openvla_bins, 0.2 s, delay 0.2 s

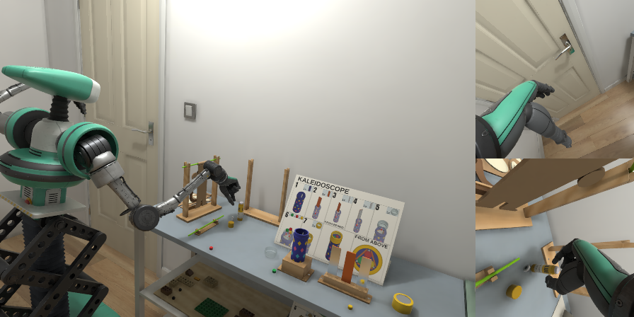R -22 192 1437, 41 89 18, 14 -26 96, 17, tips 15 24 124, 15 68 125, 6 44 73, -10 41 65, -21 39 59. L -885 -247 1704, -8 96 27, -56 18 -81, 96, tips 15 12 123, 21 -106 124, 4 -106 125, -13 -107 122, -28 -104 102. Base. Camera 677, 8 -96 -27

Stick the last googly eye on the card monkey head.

127 140 132 126 131 116 32 128 130 128 128 125 128 128 128 128 128 128 127 128 128 128 128 128 128 128 128 128 255 128 128 128 128 128 128 128 128 128 128 128 128 128 128 128 128 128 128
